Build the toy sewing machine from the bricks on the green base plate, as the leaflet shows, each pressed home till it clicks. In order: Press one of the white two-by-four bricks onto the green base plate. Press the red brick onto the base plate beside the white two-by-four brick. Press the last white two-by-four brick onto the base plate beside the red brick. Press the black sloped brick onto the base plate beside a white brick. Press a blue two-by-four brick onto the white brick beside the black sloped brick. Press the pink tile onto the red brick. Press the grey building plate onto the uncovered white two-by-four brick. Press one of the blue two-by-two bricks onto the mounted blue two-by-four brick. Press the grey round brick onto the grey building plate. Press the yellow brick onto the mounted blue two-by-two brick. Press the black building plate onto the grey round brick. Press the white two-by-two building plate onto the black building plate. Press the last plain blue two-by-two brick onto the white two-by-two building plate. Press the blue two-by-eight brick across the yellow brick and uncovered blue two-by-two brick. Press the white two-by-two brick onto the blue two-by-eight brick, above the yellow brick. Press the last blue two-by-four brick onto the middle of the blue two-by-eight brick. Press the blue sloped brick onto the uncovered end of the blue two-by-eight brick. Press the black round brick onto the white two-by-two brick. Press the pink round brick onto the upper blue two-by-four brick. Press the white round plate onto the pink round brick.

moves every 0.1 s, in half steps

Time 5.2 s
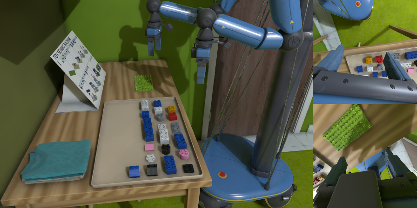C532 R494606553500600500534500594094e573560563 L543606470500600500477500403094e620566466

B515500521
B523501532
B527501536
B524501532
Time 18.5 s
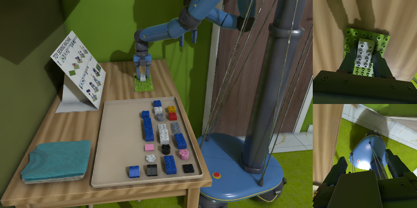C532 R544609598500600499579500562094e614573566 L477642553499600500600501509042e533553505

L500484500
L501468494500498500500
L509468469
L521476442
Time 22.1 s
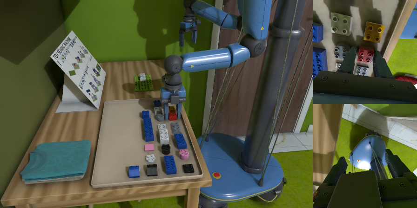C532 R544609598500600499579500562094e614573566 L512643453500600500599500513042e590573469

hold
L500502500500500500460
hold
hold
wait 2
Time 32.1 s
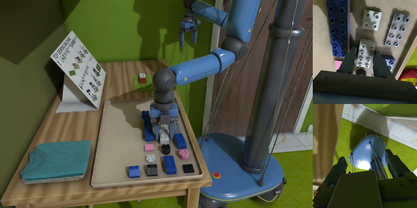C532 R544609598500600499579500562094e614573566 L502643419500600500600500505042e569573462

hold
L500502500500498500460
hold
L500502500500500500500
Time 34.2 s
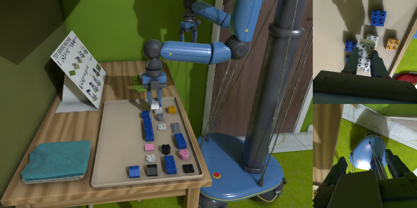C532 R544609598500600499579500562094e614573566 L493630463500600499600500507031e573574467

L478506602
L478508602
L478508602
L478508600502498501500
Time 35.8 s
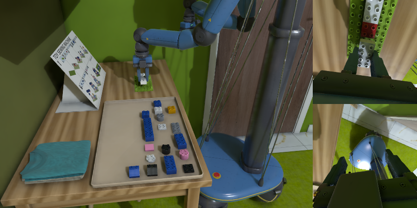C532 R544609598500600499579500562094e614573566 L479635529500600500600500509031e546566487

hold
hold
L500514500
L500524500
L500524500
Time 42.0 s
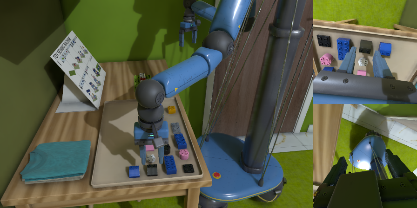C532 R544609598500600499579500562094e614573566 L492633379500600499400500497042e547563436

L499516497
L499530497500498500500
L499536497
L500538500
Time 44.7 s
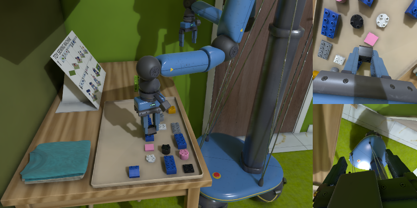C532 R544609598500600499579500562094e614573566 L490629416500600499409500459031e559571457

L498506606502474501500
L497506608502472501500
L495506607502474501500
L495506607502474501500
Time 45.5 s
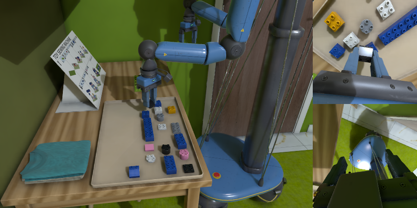C532 R544609598500600499579500562094e614573566 L489631463500600499433499426031e569573466

L495504607502474501500
L495506607502474501500
L495506607502474501500
L495506607500474500500
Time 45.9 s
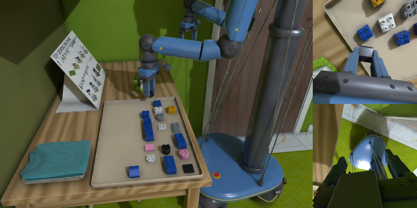C532 R544609598500600499579500562094e614573566 L488631486499600499449499414031e566573469

L494504609501474498500
L494504609503472499500
L494504609502472501500
L494506609502474501500
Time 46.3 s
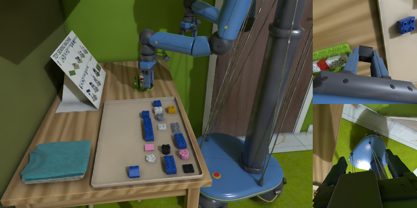C532 R544609598500600499579500562094e614573566 L487632510500600499467499405031e559571476

L495504607502474501500
L495504607502474501500
L495504607502474501500
L494504604502474501500
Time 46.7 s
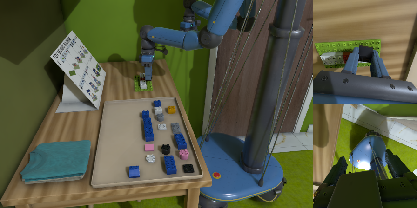C532 R544609598500600499579500562094e614573566 L486633533500600499487499401031e550567486

L494504598502474501500
L497506582501474498500
L499510563501476498500
L498512539502486501500
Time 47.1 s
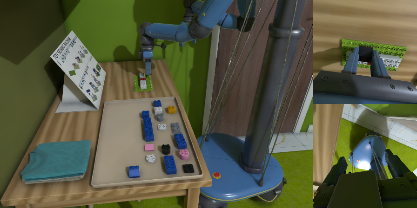C532 R544609598500600499579500562094e614573566 L485634551500600499506499400031e543561499

L498512519
L499508506
L499504502500500500500
hold
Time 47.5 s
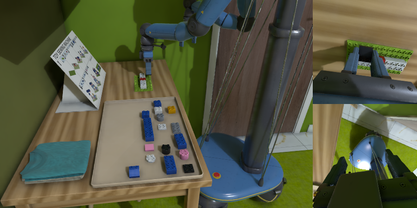C532 R544609598500600499579500562094e614573566 L485635554500600500508500400031e542559500

hold
L498502504
L498504504
L497512503
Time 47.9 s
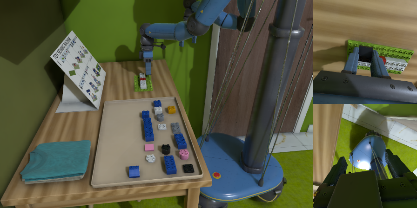C532 R544609598500600499579500562094e614573566 L485636554500600500508500400031e541559501

L498522499
L498524499
L497520501
L497514501
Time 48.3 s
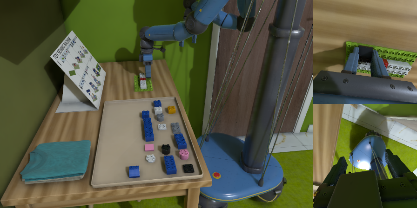C532 R544609598500600499579500562094e614573566 L484640554500600500508500400031e540558502

L500512500
L500510500
L500508500
L500510500
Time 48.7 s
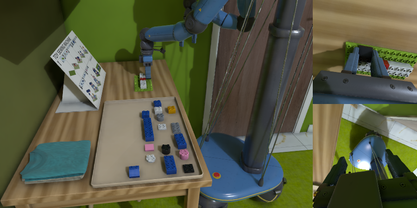C532 R544609598500600499579500562094e614573566 L484641554500600500508500400031e539557503

L500514500
L500518500
L500522500
hold
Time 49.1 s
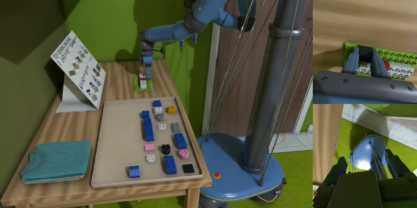C532 R545609598500600499579500562094e614572566 L484642554500600500508500400031e538556503

L500518500
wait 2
L500510500
L500504500500498500511
hold
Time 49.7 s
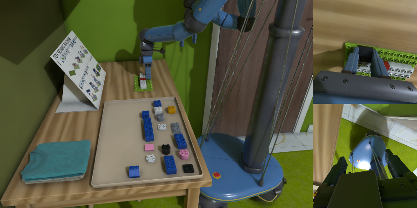C532 R544609598500600499579500562094e614573566 L484642554500600500508500400031e539557503

hold
hold
hold
L500502500
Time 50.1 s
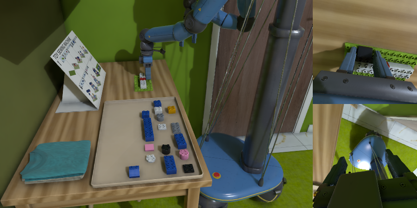C532 R544609598500600499579500562094e614573566 L484642554500600500509500400042e539557503

hold
hold
L500484500
L501468492
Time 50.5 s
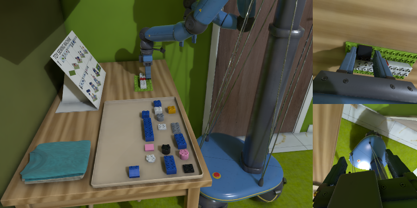C532 R544609598500600499579500562094e614573566 L484639554500600500509500400042e540558502

L507468464500488500500
L515478435500474500500
L521490411500470500500
L522496398500470500500
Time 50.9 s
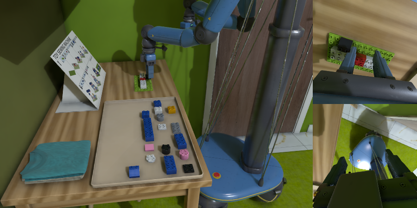C532 R544609598500600499579500562094e614573566 L488635539500600500526500403042e548566491

L524500395500468500500
L523500397498468499500
L523500397498470499500
L523500397498470499500
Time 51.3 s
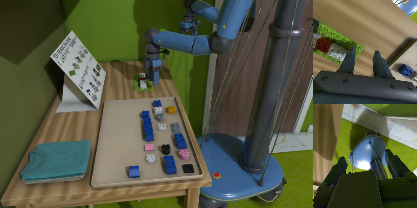C532 R544609598500600499579500562094e614573566 L493634516500600500548500412042e560572477

L523500397498470499500
L522500398500468500500
L525500397500468500500
L523500397497470501500
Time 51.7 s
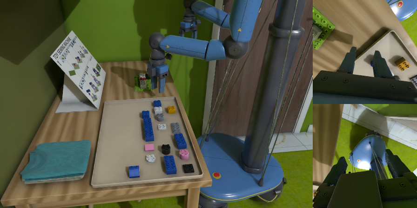C532 R544609598500600499579500562094e614573566 L499633494500600501567500426042e573574468

L523500397497470501500
L522500398498470499500
L522500398500470500500
L521500398500470500500
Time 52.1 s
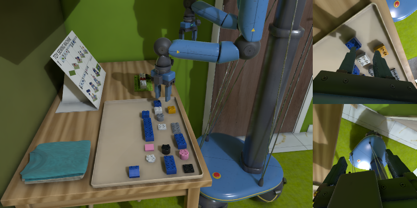C532 R544609598500600499579500562094e614573566 L504632471500600501583501444042e583573466

L523500397498470499500
L523500397497470501500
L521500396497470501500
L521498398498470499500
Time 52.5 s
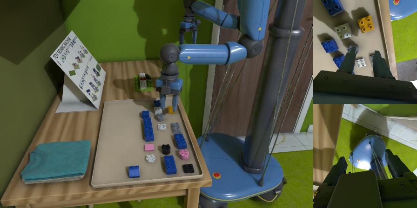C532 R544609598500600499579500562094e614573566 L509631449499600501593501464042e587573469

L521498396498468499500
L521500396498468499500
L521500396498470499500
L520500400498470499500
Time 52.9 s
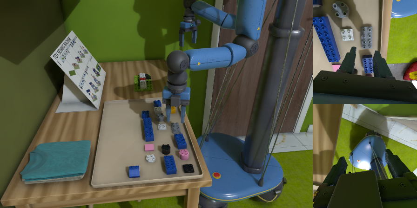C532 R544609598500600499579500562094e614573566 L514631427500600501599500487042e582573470

L518504414498470499500
L515510430498470499500
L507514453498470499500
L502516475498472499500
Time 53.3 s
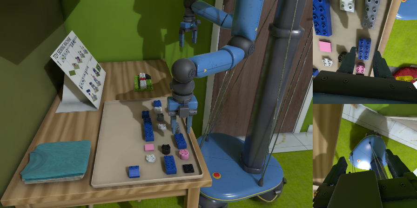C532 R544609598500600499579500562094e614573566 L517633414500600500599500510042e577574467

L500510489498482499500
hold
hold
L499518497
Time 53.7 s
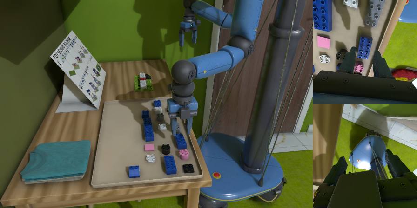C532 R544609598500600499579500562094e614573566 L517633413500600500599500515042e577574466

L498532495500498500500
L500538496
L499538497
L500530500
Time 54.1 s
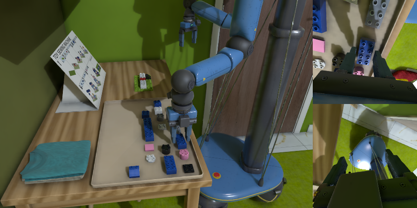C532 R544609598500600499579500562094e614573566 L517641412500600500599500516042e576574466

L500520500
L500510500
hold
hold
L500502500500500500460
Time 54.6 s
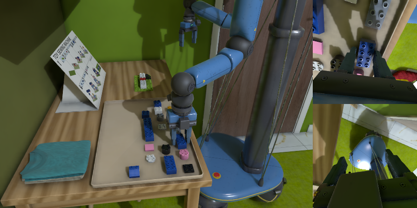C532 R544609598500600499579500562094e614573566 L517643412500600500599500516042e575574465

hold
hold
hold
hold
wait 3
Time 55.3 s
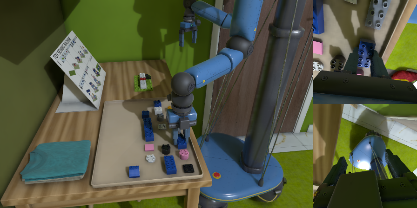C532 R544609598500600499579500562094e614573566 L517643412500600500599500516031e575574465

L500484500
L499464502
L495448515
L492444534500502500500
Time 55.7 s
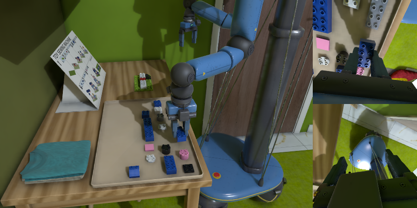C532 R544609598500600499579500562094e614573566 L516634415500600499599500516031e576574466

L484460563
L476480585
L473494597502502501500
L471502601
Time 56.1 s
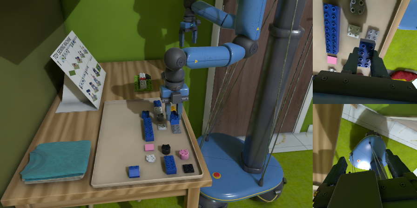C532 R544609598500600499579500562094e614573566 L511629433500600499599500515031e582574469

L473506602
L471508601502502501500
L471506601
L471506601
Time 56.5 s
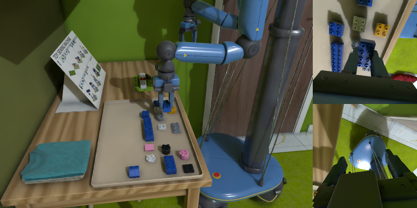C532 R544609598500600499579500562094e614573566 L505630455500600499599500514031e584573468

L471506601502502501500
L471506601
L471506601
L471506601503502499500
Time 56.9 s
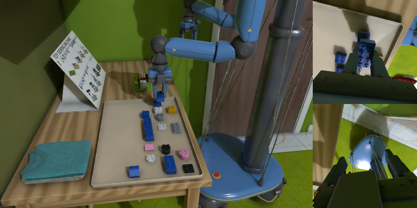C532 R544609598500600499579500562094e614573566 L499630477500600499599500513031e579574467

L470504600
L470504600500502500500
L471506603
L471506603502502501500
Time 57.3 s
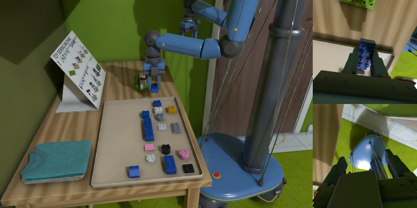C532 R544609598500600499579500562094e614573566 L492631499500600499599500511031e568573470

L471504601
L471504601
L471504601
L471504601502502501500
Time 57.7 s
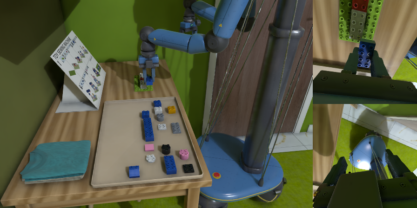C532 R544609598500600499579500562094e614573566 L486631521500600499599500511031e556570479

L472504599
L473504597500502500500
L474504595
L474504591502502501500
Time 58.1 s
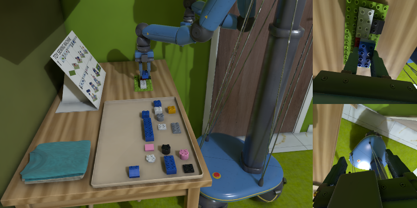C532 R544609598500600499579500562094e614573566 L480632542500600499600500509031e544564492

L478504576
L483506558502502501500
L490510537
L494512519
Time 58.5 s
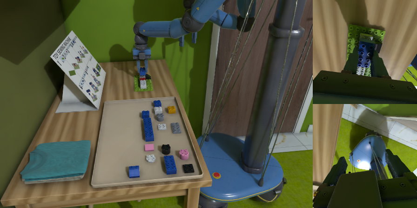C532 R544609598500600499579500562094e614573566 L477633553500600500600500508031e536556502

hold
L499504502
hold
hold
L498508499
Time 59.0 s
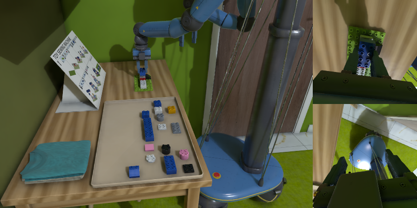C532 R544609598500600499579500562094e614573566 L477634554500600500600500508031e535555503

L498512499
L498512499
L498510499
L498508499500498500500
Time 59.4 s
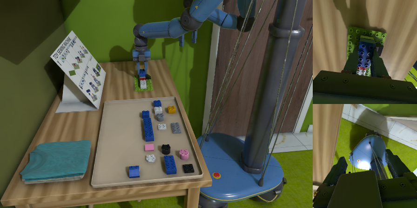C532 R544609598500600499579500562094e614573566 L476636553500600500600500508031e534554504

L500508500
L502514501
L500520500
L500528500
